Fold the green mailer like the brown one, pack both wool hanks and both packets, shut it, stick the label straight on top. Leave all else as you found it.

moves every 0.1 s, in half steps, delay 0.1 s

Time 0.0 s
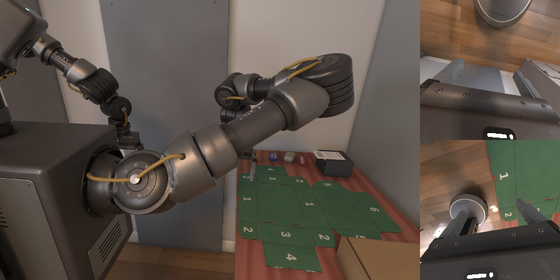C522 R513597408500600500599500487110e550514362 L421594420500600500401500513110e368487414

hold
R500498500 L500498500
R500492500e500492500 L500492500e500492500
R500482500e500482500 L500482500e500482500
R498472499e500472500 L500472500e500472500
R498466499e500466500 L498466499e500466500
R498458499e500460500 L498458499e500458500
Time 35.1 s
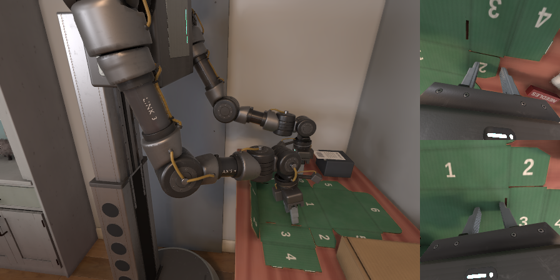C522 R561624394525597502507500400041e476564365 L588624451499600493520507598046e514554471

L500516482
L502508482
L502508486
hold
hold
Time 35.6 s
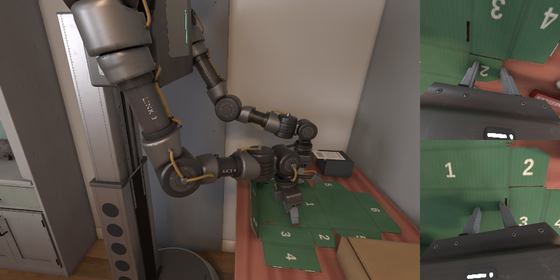C522 R561624394525597501507500400041e476564365 L587625450499600494519506598047e515553470

L502506488493502495500
L502504488488502489500
L502502488486502484500
L502502488485500480500
R498536500 L504502487487488480500
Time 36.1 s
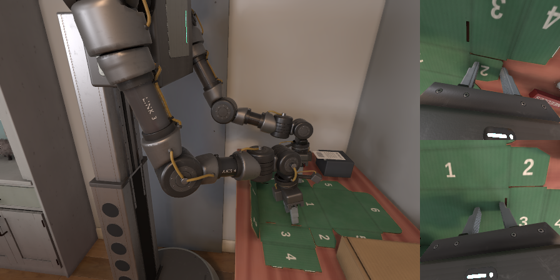C522 R561624394525597501507500400041e476564365 L587625450509599489520509598047e508557471

L506500487487478480500
L506492487489478481500
L504480485492484483500
L503464479496490484500e464514503
L502456469500492488500e473512510
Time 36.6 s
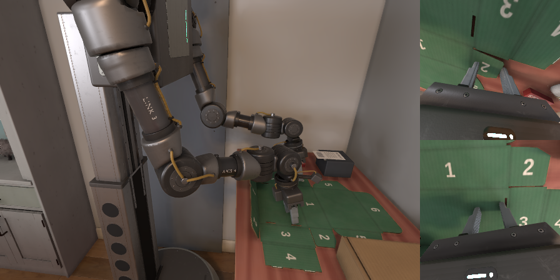C522 R561624394525597502507500400041e476564365 L588619449527595487507512599047e498561470

L498452458504494487500e484510516
L497456446506496487500e492506517
L495466434506498485500e499504520
L494478426506498483500e504502516
L491496418504500481500e501502506
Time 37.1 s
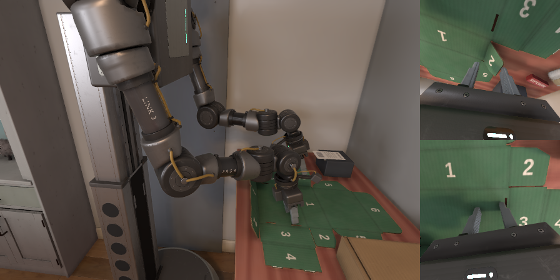C522 R561624394525597502507500400041e476564365 L586609439538592494505504600046e498562476

L491508418499500478500
L489532423495504480500
L490552431494508485500
L493566447493510493500
L495562462496510501500
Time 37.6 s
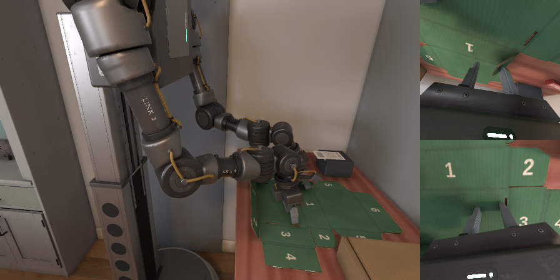C522 R561624394525597502507500400041e476564365 L583616422550586491510505599046e495562472

L488506486499502504500
L478444505503492506500
L473426524503488506500
L473450542503492510500
L472484578502496514500
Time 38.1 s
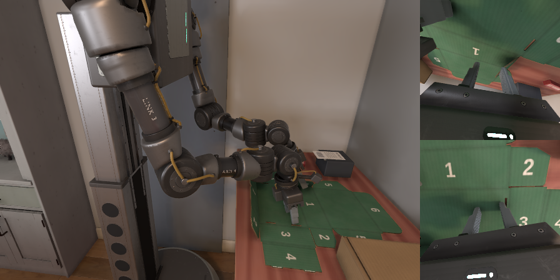C522 R561624394525597502507500400041e476564365 L577608425547588494506504600046e495563476

L469500611501500520500
L466512636499502522500
L467516642499504524500
L473528641502506528500
L478536636502510530500
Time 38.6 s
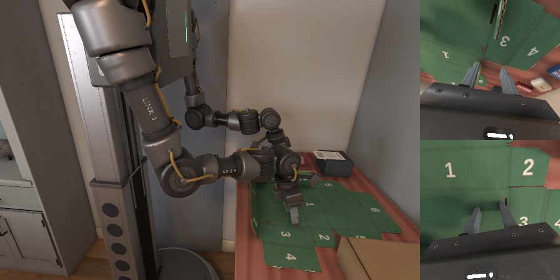C522 R561624394525597502507500400041e476564365 L569610454532595492507506600046e481567484

L483542624502512532500
L486546607503514534500
L494550572505516536500
L501554536505516536500
L503548508504512526500
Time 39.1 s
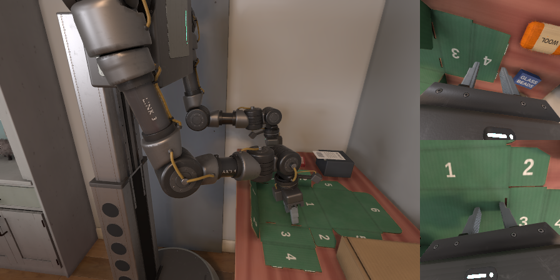C522 R561624394525597502507500400041e476564365 L565622475502600493518507598046e486566481

L503538495
L502522486
L501510480
L502506482
hold
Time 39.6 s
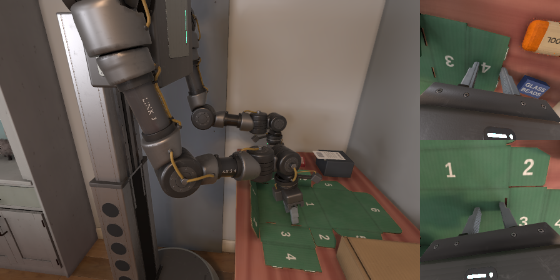C522 R561624394525597501507500400041e476564365 L565625474499600494519506598047e489565481

hold
L502506488498502502500
hold
hold
hold
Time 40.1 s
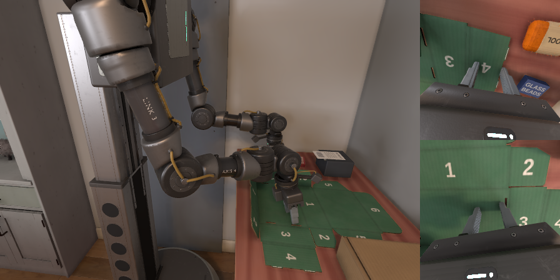C522 R561624394525597501507500400041e476564365 L565625474499600495519505598047e489565481

L502506488496502501500
L502504488491502495500
L502502488488502489500
L502502488486502484500e464504471
L502502488485500482500e460504471
L504500487487488480500e458502473
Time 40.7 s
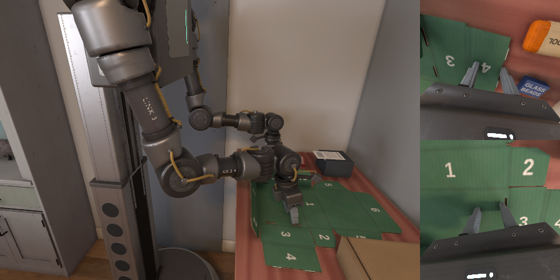C522 R561624394525597502507500400041e476564365 L565625474507599490520509598047e483566478

L506500487489478479500e456502476
L506492487493478481500e457502482
L506480485496484482500
L503464477498490484500
L502454469498492488500
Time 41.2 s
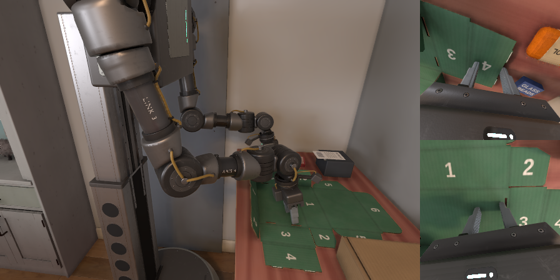C522 R561624394525597502507500400041e476564365 L565622473525596488508511599047e474567477

L501452460501494490500
L499454450503496492500
L498462438503498494500
L496468430501498496500
L496468424500498500500
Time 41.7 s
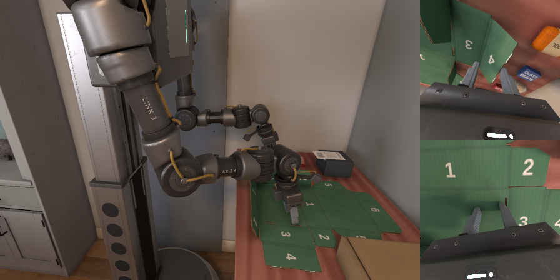C522 R561624394525597502507500400041e476564365 L564610465534594493505505600047e473568490

L495462422
L495458420494500503500
L493460418492500503500
L492470412492500503500
L494482410
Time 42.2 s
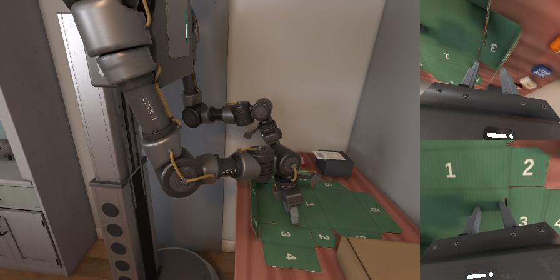C522 R561624394525597502507500400041e476564365 L561600446533594492504507600046e482567493

L493498408494500503500
L495504420492500503500
L503480463488500498500
L514448514486500490500
L521424552486498486500
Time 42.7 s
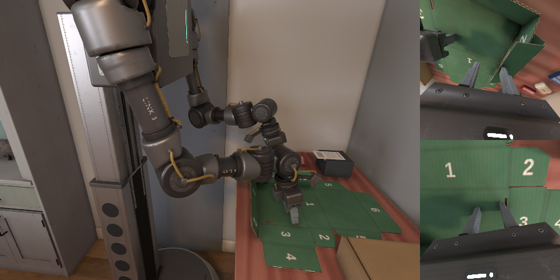C522 R561624394525597502507500400041e476564365 L560596432533593487504513599046e485566489

L524424559488498486500
L518450540492498489500
L513480518
hold
hold
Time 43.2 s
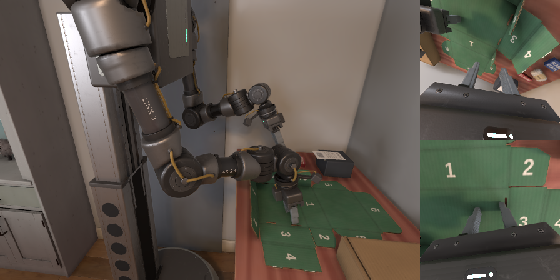C522 R561624394525597502507500400041e476564365 L562584441542589481504519598046e481567489

hold
L506504499
R498530500 L506506497502506502540
R498494498 L503514492514532500540
R495452495 L500526486526562498540
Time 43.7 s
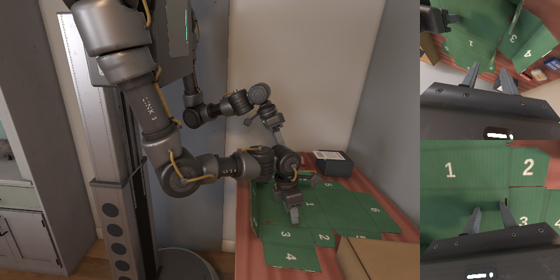C522 R561624394525597502507500400041e476564365 L563585441540590481510516598057e480567488

R495410493 L496530482536582495533
R491388493500502500500 L490530483540588495500
R479400491 L486528486540588495500
R466422488500504500500 L490530485540588495500
R440456478500508502500 L492532485538588495500
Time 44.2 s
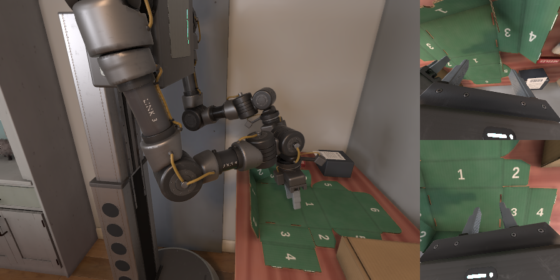C522 R558603392525597501506500400041e474565361 L561591437531594484571488570090e481567482

R413484471500512502500 L494534485538588495500
R390502465500514502500 L492534485538586497500
R380506464500514502500 L492538485538584499500
R378510462500516502500 L492560489533576508500
R380512464500516502500 L495584493525560519500
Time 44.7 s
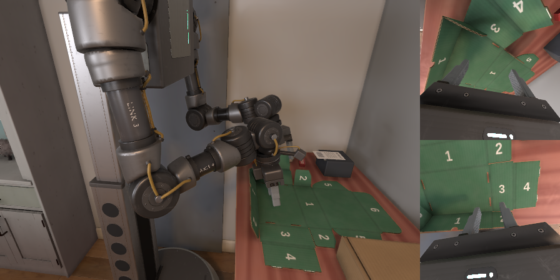C522 R534602384524597499495500400041e456567346 L559601434525597495597475502090e486566482

R382512464500516502500 L499604496516534530500
R388510465500514502500 L499610496509514535500
R424508476500510502500 L500596498504502530500
R466504490 L498572498503500520500
R494502501 L500552502501500510500
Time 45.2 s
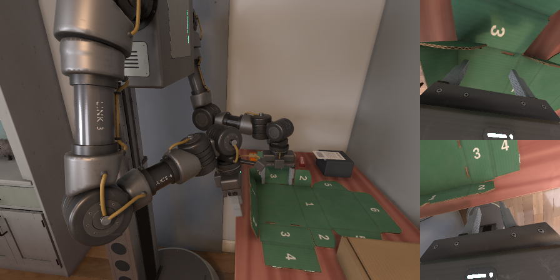C522 R513604377523597497485500401041e443563329 L559623433501600500599499485090e493563474

L503538504
L501528504
hold
hold
hold
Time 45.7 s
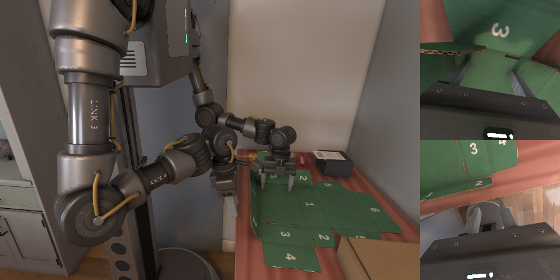C522 R512604377522597497485500401041e442563330 L559625433500600500599500485090e495562474

hold
hold
hold
R510502501
R512502500
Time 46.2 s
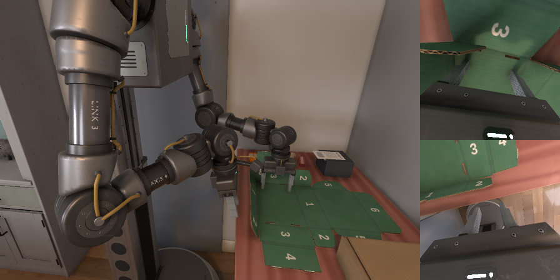C522 R512604378522597497486500401041e443563330 L559625433500600500599500485090e495562474

hold
hold
hold
R505546489506500501504
R505584477510500503500
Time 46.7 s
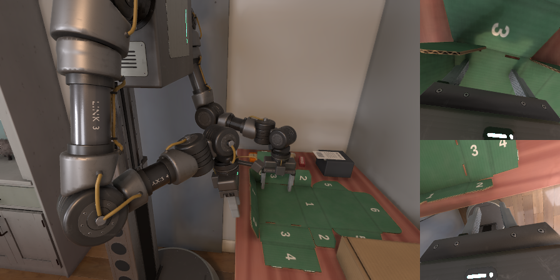C522 R514605377523597498486501401045e441563332 L559625433500600500599500485090e495562474

R508592471510500501500
R521562473505500495500
R549536473500500488500
R571522470498502484500
R585514470494502483500
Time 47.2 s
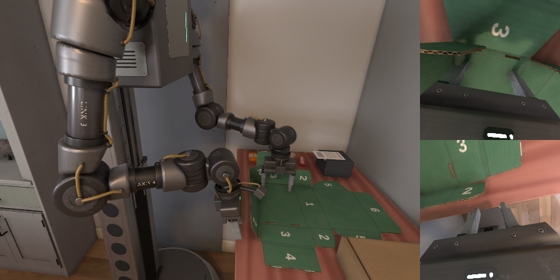C522 R520619371527596502486507401045e430565353 L559625433500600500599500485090e495562474

R588508476492502487500
R586500494493500493500
R583496515
R570494541498500500500
R554496557
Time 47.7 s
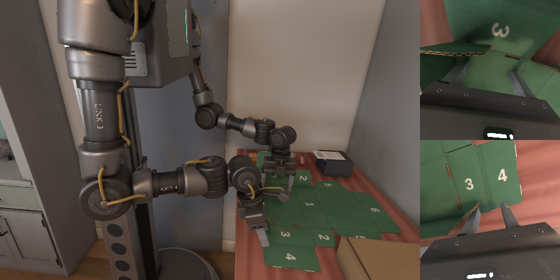C522 R537620370533594499486504401045e446567351 L559625433500600500599500485090e495562474

R532500572
R508506576
R482514575
R472518562
R512498529498500500500
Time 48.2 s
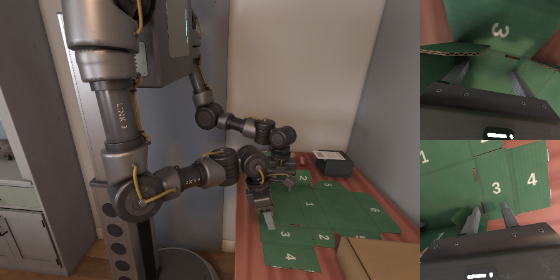C522 R539620386533594498486503401045e456567348 L559625433500600500599500485090e495562474

R568474493496500501500
R608466461499500504500
R617478442501502510500
R615490428506502513500
R614498422508502515500
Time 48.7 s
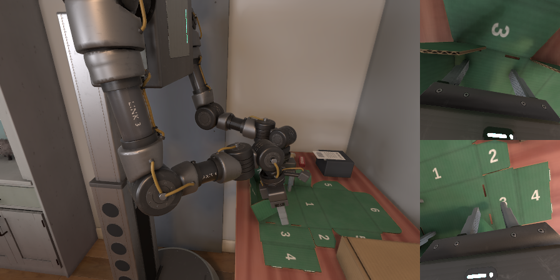C522 R556616381530595497485502401045e470566358 L559625433500600500599500485090e495562474

R601510430509500521500
R583520442509496525500
R556536464509490533500
R530548486507486537500
R512548502504488530500
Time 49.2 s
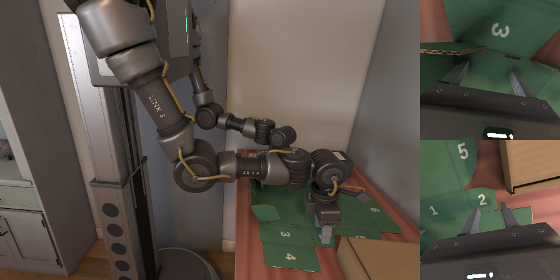C522 R575621368508600506489507401045e494557365 L559625433500600500599500485090e495563474

R505538507502494516500
R504524514
R506510517
R508506517
hold
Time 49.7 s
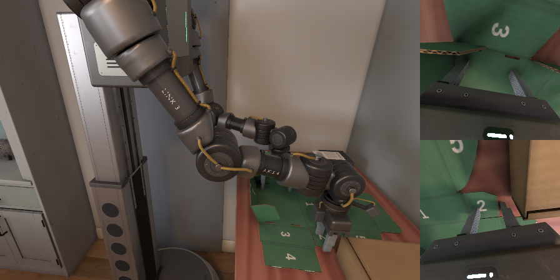C522 R575625370501600507491507401046e500553366 L559625433500600500599500485090e495562474

hold
hold
R505504505503498494500
R505502505506498485500
R505500505507498479500
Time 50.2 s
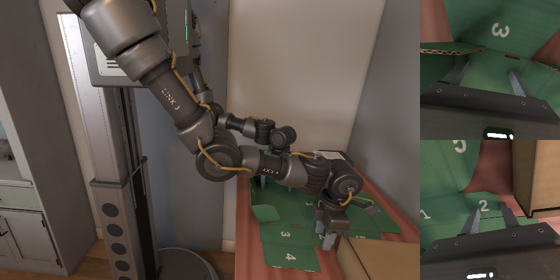C522 R575625370504600507491507401046e498555366 L559625433500600500599500485090e495562474

R505500505509500477500
R507500505507512477500
R509498505505524477500
R509492505501524480500
R507480507500516482500
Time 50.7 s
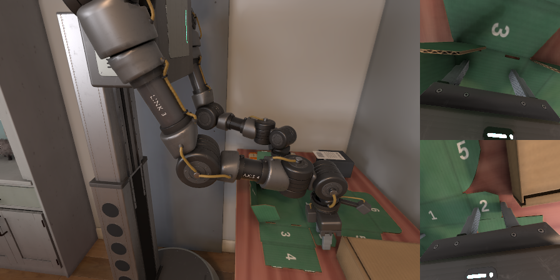C522 R576624370524597508482513402046e487560369 L559625433500600500599500485090e495562474

R506464513498510484500
R507454523496508486500
R509450535491506491500
R510454547489506491500
R512464559486504490500
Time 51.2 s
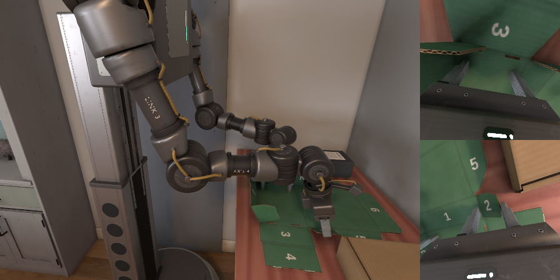C522 R577613375534594500477508403046e482562366 L559625433500600500599500485090e495562474

R513474569488504486500
R513492579489500481500
R515508583493498479500
R513532579497494480500
R511550569502492484500 L499528504
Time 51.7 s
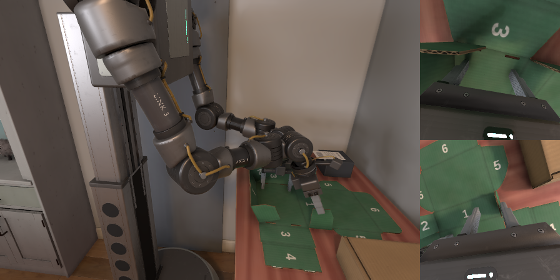C522 R579612393549587493479504402045e485561365 L559625433500600500599500485090e495563474

R507566554505490491500
R505560538504492497500
R490506517501500504500
R476446503499508506500
R466426486499510508500
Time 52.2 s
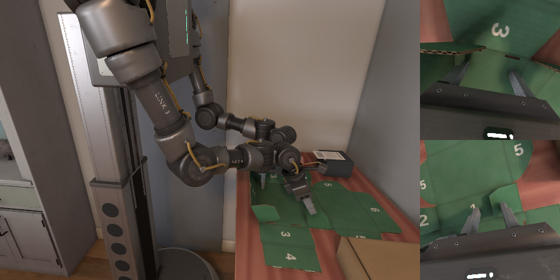C522 R577613399549587494479505402045e483561369 L559625433500600500599500485090e495562474

R463450467501508510500
R450480432504504514500
R436498404506500517500
R425510383507498521500
R427516377506496525500
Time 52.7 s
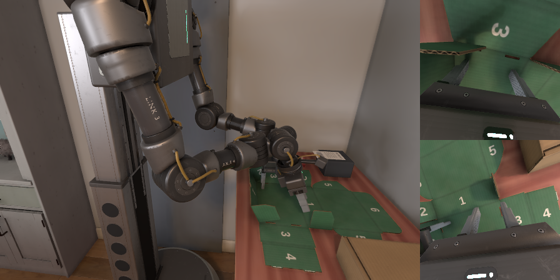C522 R564609384540592496477506403045e473565358 L559625433500600500599500485090e495563474

R432526374506494527500
R441536377506490529500
R448542386506488531500
R456546401507486533500
R473550435505484536500
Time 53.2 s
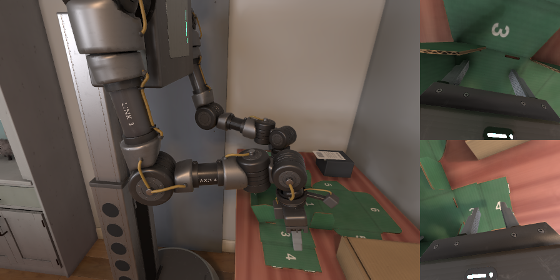C522 R549616356518598504484506402045e463567363 L559625433500600500599500485090e495562474

R488554469505484534500
R499548494504488526500
R503536504
R506520515501498504500
R507510519
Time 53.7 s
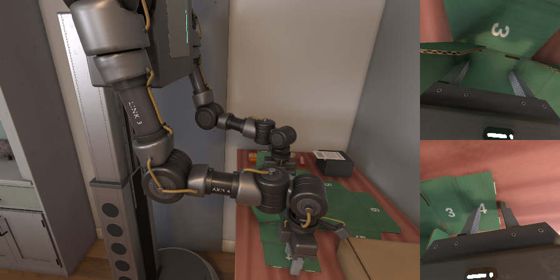C522 R547625353501600507491507401046e471565362 L559625433500600500599500485090e495562474

R508504517
hold
R507504505
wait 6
R507502505503498494500
R507502505506498485500e475504522
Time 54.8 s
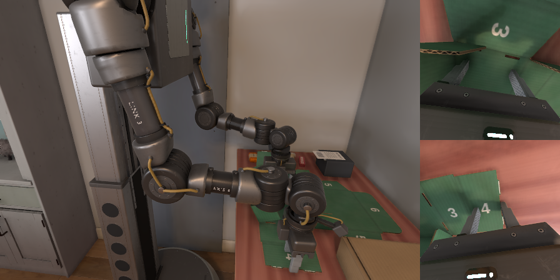C522 R547625354501600507491507401046e471565363 L559625433500600500599500485090e495562474

R507500505507498479500
R507500505507500475500
R509500505507512477500
R511498505505524477500
R511490507503524479500
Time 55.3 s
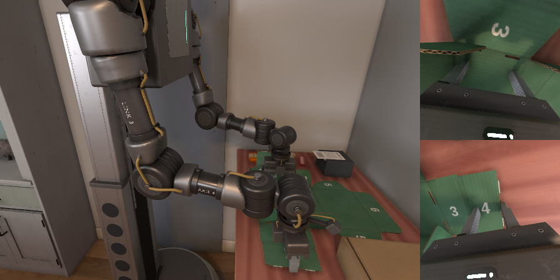C522 R547624354520598509486512402046e462566369 L559625433500600500599500485090e495562474

R509478507499516480500
R508462513498510484500
R509452521494508487500
R513448535493508491500
R514452546489506493500
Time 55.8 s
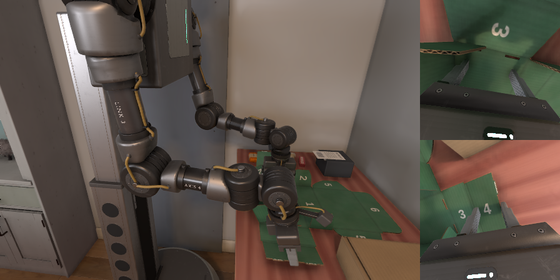C522 R548615356532595503478510403046e454567366 L559625433500600500599500485090e495562474

R514458559491504495500
R515466567494502497500
R516464574502500500500
R517460578506500501500
R519454582
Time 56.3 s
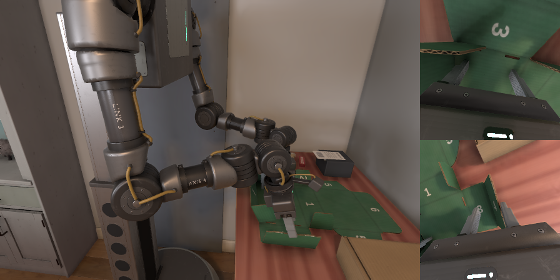C522 R550606368534594497476506403046e459567350 L559625433500600500599500485090e495562474

R517460582
R518470584
R518484586
R518500588498500500500
R517504580495500497500
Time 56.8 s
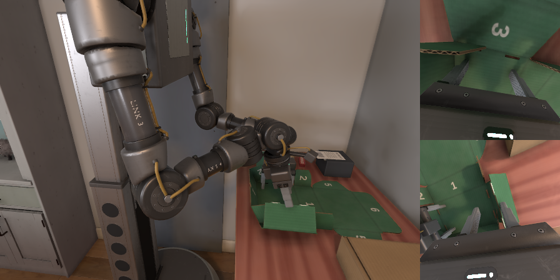C522 R553599388534594499475507403046e473564349 L559625433500600500599500485090e495562474

R514478530495500491500
R509444479496498482500
R509426444497498480500
R509434444498498484500
R517460461
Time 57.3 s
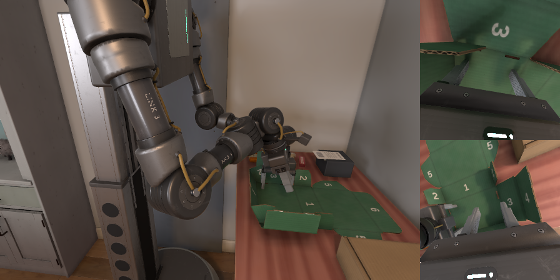C522 R554589389544590495476506403045e480560337 L559625433500600500599500485090e495562474

R531486478498498498500
R564516479497496506500
R597532475494494515500
R617544470493492521500
R623546469493490521500
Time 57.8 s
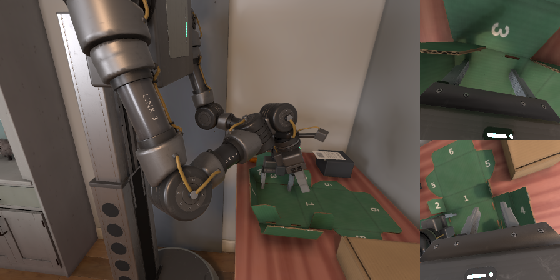C522 R569590381539592493480502402045e484561349 L559625433500600500599500485090e495562474

R621546469493490519500
R615542470495492519500
R580528481496494513500
hold
R510504499
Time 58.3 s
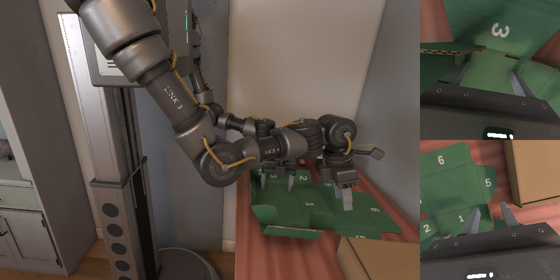C522 R590597376528596492486496401045e500553361 L559625433500600500599500485090e495562474

hold
hold
hold
R506506499
hold
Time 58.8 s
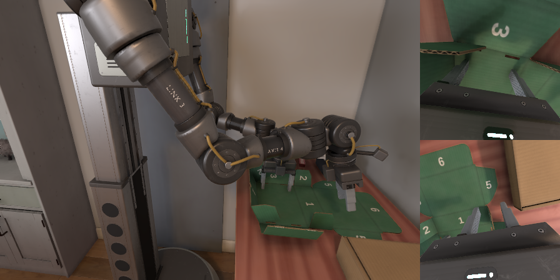C522 R590597376528596492486496401045e500553361 L559625433500600500599500485090e495562474

R506506499
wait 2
R504504501
hold
R510520501505500505460
R520548501516500512460
R523572505521500517460
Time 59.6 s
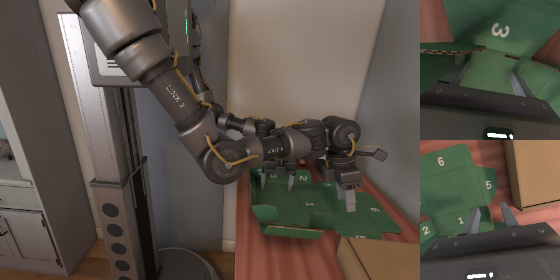C522 R590599376527596493486497401045e502552364 L559625433500600500599500485090e495562474

R517582508521500517460
R507582507514500514471
R499578504508500511500
R486558504
R478526503498500500500
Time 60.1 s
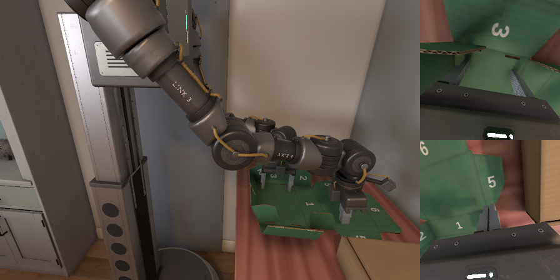C522 R592617377515599505486508401000e508547369 L559625433500600500599500485090e495562474

R470496502495500495500
R470478504495500493500
R468476504495500495500
R467478507495500497500
R463478507495500497500
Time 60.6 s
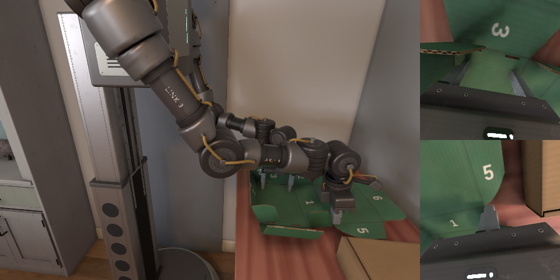C522 R585613378521598502486505401000e497555367 L559625433500600500599500485090e495562474

R459478510495500497500
R455482512495500497500
R454486514495500497500
R452492517495498495500
R450498517495498495500
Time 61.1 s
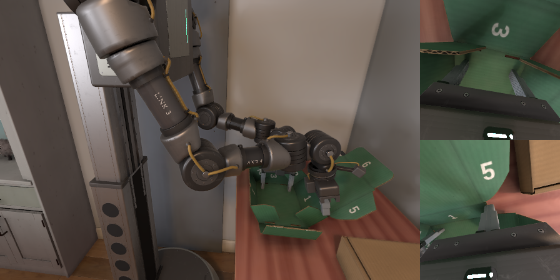C522 R575607380528596497485502401000e486560362 L559625433500600500599500485090e495562474

R448506519495498493500
R448512517497500492500
R454518514497500494500
R461522511499500494500
R475520507
